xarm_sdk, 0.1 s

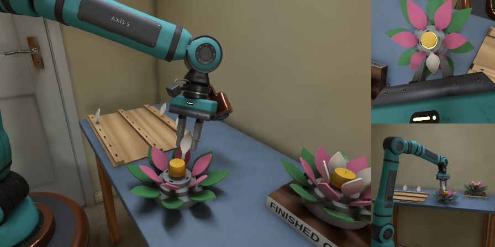R 515 -403 115, -28 -12 -95, -43 90 1, 31. Camera 204 -792 406, 56 71 -42, 79 -61 2
arm.set_servo_cartesian([514.8, -402.6, 114.8, 179.6, -17.7, -154.5])
arm.set_gripper_position(238)

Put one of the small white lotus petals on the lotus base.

arm.set_servo_cartesian([514.5, -404.9, 104.4, 180.2, -17.9, -154.2])
arm.set_gripper_position(223)
